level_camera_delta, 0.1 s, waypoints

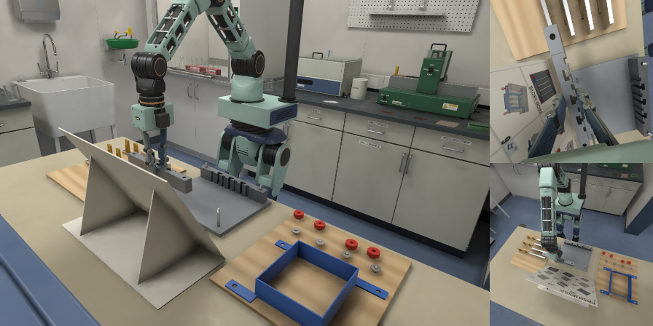R -238 394 860, 0 100 1, 65 0 76, 24. Base. Camera 521, 1 40 92, 100 -3 0

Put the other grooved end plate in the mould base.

R527494487500499500476 B499500500
